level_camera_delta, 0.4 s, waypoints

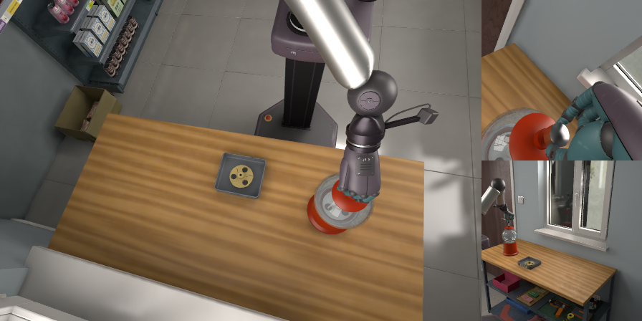R 185 604 145, 0 100 0, -1 0 -100, 12, tips 15 28 124, 15 66 125, 7 45 62, -10 43 56, -22 41 51. Base. Camera 939, -13 93 35, 99 14 0

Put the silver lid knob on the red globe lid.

R502507499500500500488t501512497i502490497m500500500r500500500l501500500
